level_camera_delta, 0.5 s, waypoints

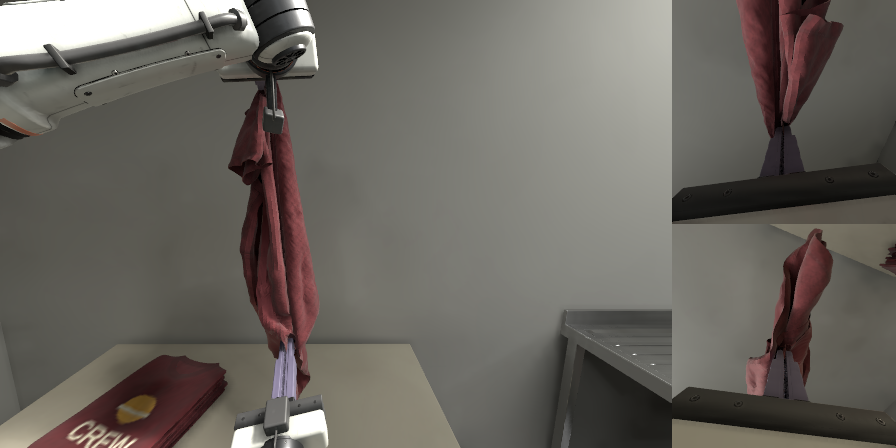R -101 316 421, -15 -22 96, -98 14 -12, 3. L -138 -210 463, -32 -20 93, -94 17 -28, 3. Base. Head -5 8. Camera 614, 0 14 99, 100 0 0

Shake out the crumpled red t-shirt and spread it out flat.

R580464492492502473497 L477516506500512465497 E500501
